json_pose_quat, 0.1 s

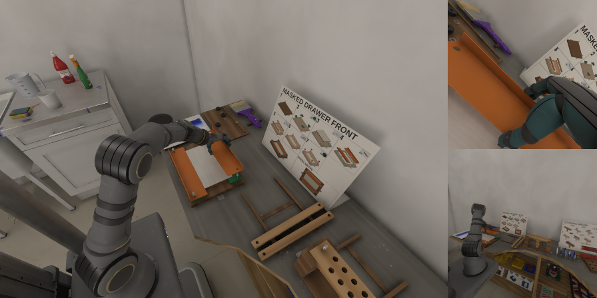R 491 317 85, 16 0 -99, 99 1 16, 69, tips 12 0 105, 17 85 105, 3 79 105. Base. Camera 262 -261 703, 28 65 -71, 89 -44 -5
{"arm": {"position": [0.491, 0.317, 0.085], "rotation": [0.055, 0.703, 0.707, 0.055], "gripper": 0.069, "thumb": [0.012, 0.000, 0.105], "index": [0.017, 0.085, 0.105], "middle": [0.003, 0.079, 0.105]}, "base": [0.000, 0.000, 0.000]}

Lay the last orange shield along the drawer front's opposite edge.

{"arm": {"position": [0.490, 0.317, 0.083], "rotation": [0.055, 0.703, 0.707, 0.058], "gripper": 0.054, "thumb": [0.013, 0.016, 0.105], "index": [0.017, 0.079, 0.107], "middle": [0.003, 0.074, 0.105]}}
